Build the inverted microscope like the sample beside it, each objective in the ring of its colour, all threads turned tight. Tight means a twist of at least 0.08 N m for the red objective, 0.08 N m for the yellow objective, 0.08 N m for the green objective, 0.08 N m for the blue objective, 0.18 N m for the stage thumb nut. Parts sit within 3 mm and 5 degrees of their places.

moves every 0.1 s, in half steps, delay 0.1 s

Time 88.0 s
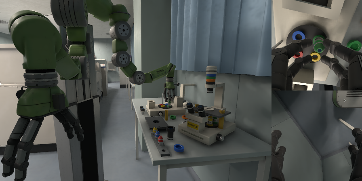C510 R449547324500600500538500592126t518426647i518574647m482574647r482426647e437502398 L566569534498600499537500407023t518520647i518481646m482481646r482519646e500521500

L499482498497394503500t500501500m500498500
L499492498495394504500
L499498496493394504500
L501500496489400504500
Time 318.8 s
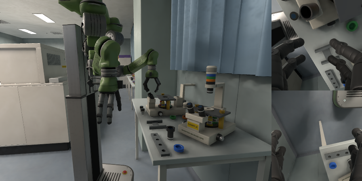C510 R473548387500600500514500599126t518426647i518574647m482574647r482426647e443503455 L528546509500600500594500466046t519531647i518469646m482469647r482531646e466511546

hold
B503500500
B511499500
B523498500
B535497499
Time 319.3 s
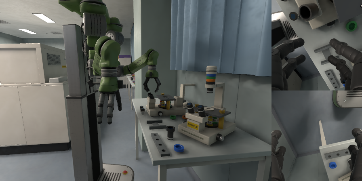C510 R474547387500600500514500599126t518426647i518574647m482574647r482426647e444503455 L529545509500600500594500466046t519531647i518469646m482469647r482531646e468511546

B545497499
B551496499
B554496500
B553496500
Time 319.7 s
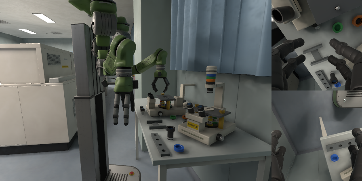C510 R491547383500600500514500599126t518426647i518574647m482574647r482426647e462503451 L547546505500600500594500465046t519531647i518469646m482469647r482531646e486511542

B549496499
B542497499
B533498499
B522498500
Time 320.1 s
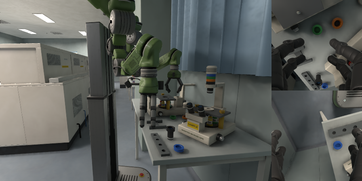C510 R510548378500600500514500599126t518426647i518574647m482574647r482426647e482503447 L566546501500600500594500465046t519531647i518469646m482469647r482531646e506511537

B510499500
hold
hold
hold
